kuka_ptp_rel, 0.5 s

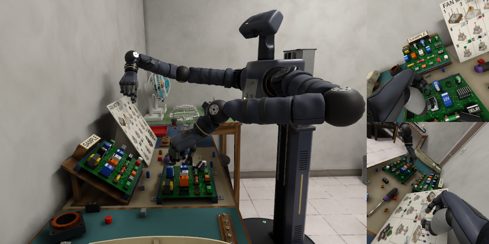R joints 95 24 -75 55 111 -82 -47, 646 -101 263, 0 0 -100, 17 98 0, 8, tips 15 31 124, 15 63 126, 7 44 74, -10 40 66, -21 39 59. L joints 55 81 -65 124 60 -46 53, 488 282 93, 5 -28 -96, -100 5 -6, 16, tips 15 -25 124, 15 -68 126, 6 -44 74, -10 -40 66, -22 -39 60. Torso joints 633. Base. Camera 594 1065 401, -15 -97 -21, -99 16 -3

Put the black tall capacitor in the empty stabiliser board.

R: PTP_REL {A1 0.00, A2 -0.04, A3 0.00, A4 -0.09, A5 0.00, A6 -0.01, A7 -0.04}
L: PTP_REL {A1 -3.10, A2 4.98, A3 -1.62, A4 -1.60, A5 30.85, A6 13.07, A7 -38.31}
L: GRIP(18.8)
